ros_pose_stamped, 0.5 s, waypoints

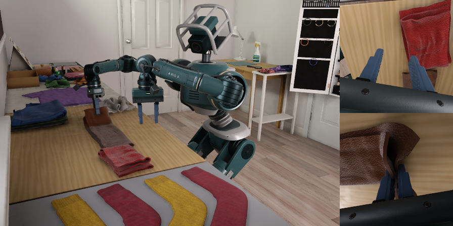R 533 -200 871, -1 19 -98, 4 -98 -19, 7. L 464 279 965, -2 2 -100, 94 -33 -2, 45. Base. Camera 904 1275 1337, -45 -84 -30, -88 47 1
right_pose: {position: {x: 0.5330, y: -0.2000, z: 0.8713}, orientation: {x: -0.995, y: -0.022, z: 0.005, w: 0.094}}
right_gripper: {position: 0.0075}
left_pose: {position: {x: 0.4636, y: 0.2786, z: 0.9645}, orientation: {x: -0.817, y: -0.577, z: 0.001, w: 0.015}}
left_gripper: {position: 0.0450}
base: {forward: 0.0000, left: 0.0000, turn_left: 0.000}

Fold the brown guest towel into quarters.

right_pose: {position: {x: 0.5341, y: -0.1742, z: 0.9091}, orientation: {x: -0.997, y: -0.018, z: 0.003, w: 0.074}}
right_gripper: {position: 0.0063}
left_pose: {position: {x: 0.4638, y: 0.2788, z: 0.9642}, orientation: {x: -0.817, y: -0.577, z: 0.001, w: 0.015}}
left_gripper: {position: 0.0455}
base: {forward: 0.0000, left: 0.0001, turn_left: 0.000}
